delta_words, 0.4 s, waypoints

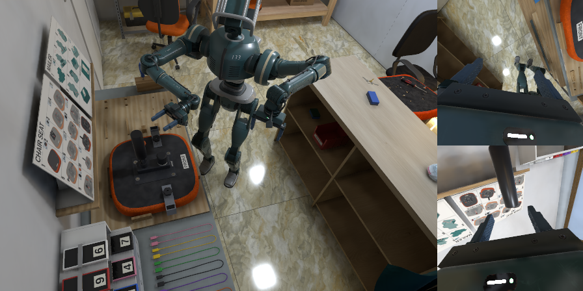R -200 948 865, -68 -1 -73, 73 0 -68, 72. L 264 892 793, 0 100 0, -88 0 47, 110. Base. Camera 1277, 6 78 62, 100 -7 0

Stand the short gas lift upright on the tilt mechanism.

R right 2 up 3 away 1 tipaway 0 L right 0 B500500500
